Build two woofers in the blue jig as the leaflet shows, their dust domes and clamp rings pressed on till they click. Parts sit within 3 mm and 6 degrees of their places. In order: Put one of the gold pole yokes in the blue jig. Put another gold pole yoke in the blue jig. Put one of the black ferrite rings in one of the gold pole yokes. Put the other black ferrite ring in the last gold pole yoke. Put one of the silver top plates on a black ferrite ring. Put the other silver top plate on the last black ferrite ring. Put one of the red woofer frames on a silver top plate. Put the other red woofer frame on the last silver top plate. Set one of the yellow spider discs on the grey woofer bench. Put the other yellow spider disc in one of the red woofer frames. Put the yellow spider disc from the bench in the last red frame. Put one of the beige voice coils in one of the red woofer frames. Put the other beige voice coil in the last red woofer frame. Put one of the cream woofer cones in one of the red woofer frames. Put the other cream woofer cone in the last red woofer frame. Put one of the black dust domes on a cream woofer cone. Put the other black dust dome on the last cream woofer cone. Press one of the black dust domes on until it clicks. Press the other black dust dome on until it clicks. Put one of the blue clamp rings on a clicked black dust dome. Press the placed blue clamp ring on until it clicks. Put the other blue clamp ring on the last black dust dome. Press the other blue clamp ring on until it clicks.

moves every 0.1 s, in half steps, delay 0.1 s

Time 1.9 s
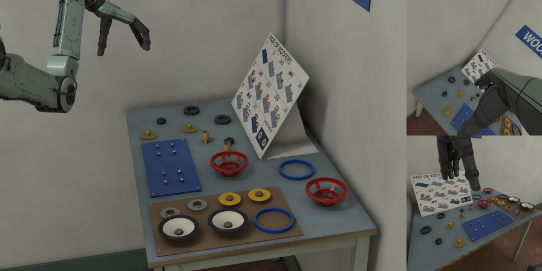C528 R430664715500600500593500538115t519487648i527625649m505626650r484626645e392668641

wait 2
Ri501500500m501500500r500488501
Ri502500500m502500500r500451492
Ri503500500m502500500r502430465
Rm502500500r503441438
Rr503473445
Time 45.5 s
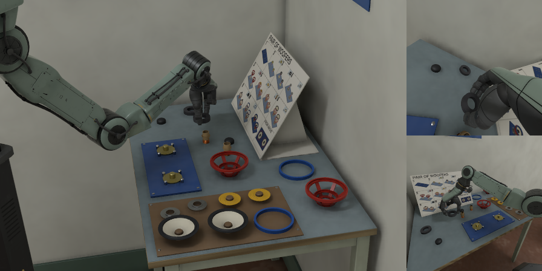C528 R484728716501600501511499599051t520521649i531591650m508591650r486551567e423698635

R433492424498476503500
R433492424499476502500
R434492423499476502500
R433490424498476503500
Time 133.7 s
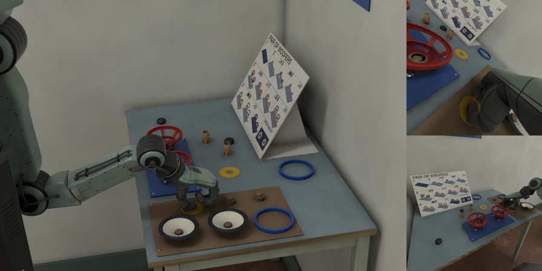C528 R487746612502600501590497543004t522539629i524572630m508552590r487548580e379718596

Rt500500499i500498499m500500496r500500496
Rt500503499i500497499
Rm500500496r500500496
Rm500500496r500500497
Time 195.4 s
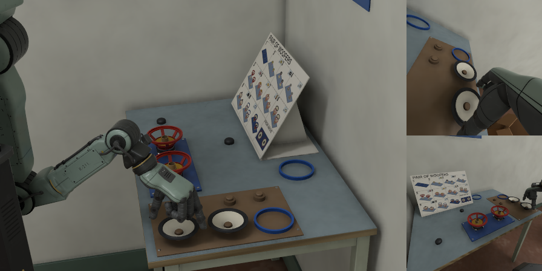C528 R474733580499600500593502462083t520487648i520625648m508552590r487548580e371717597

R500524500
R500520500
hold
R500502500
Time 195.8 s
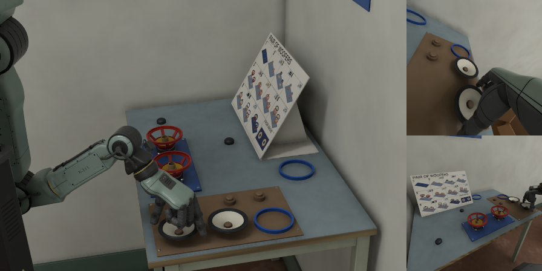C528 R474737580498600500592502460083t520487648i520625648m508552590r487548580e369717597

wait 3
Rt500506501i500498500
Rt500510501i500495501
Rt499512501i499492501
Rt499511500i499491501
Rt500504500i500493501
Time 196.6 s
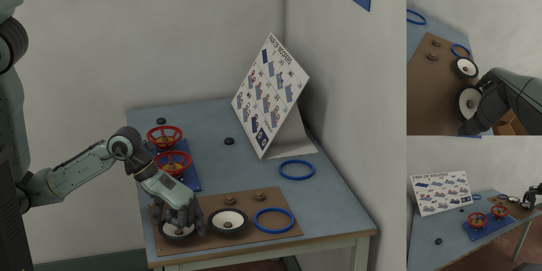C528 R474737580499600500592502460068t519498649i519618649m508552590r487548580e369717597

Rm500500499r500500499
Rt500505501i500493502m500500496r500500497
Rt500507501r500500496
Rt500509501i500493501m500500496
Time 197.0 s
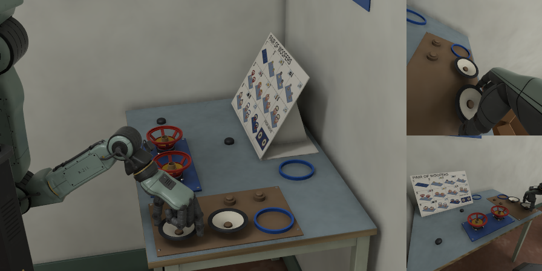C528 R474737580499600500592502460068t519498648i519616650m508553586r487548577e369717597

Rm500500496r500500497
Rr500500497
Rm500500496r500500497
Rm500500496r500501497
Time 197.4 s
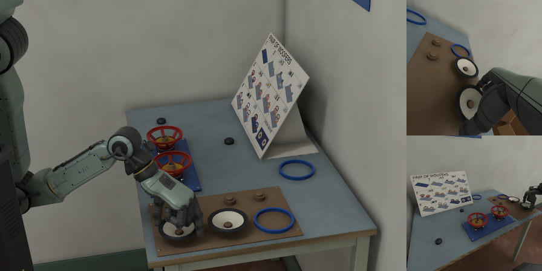C528 R474737580499600500592502460067t519498648i519616650m508553583r487548574e369717597

hold
hold
Rm500501499r500501499
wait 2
R500490500
